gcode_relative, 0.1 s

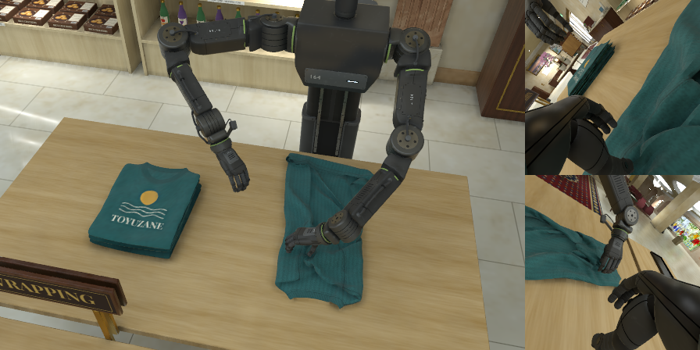R 441 -247 992, 0 0 -100, 59 81 0, 44, tips 13 11 105, 17 68 105, 3 67 105, -11 67 102, -23 69 92. L 549 -27 850, 8 -12 -99, 23 97 -10, 44, tips 13 -11 105, 18 -68 105, 3 -67 105, -11 -67 102, -23 -69 91. Base. Camera 1432 15 2055, -69 -13 -71, -20 98 1

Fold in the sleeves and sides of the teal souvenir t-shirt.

T1 G91 G1 X0.2 Y-0.4 Z0.0 A-0.1 B0.0 C-0.3 S43.7
T2 G91 G1 X-0.6 Y-0.7 Z9.0 A0.0 B0.0 C0.3 S43.9
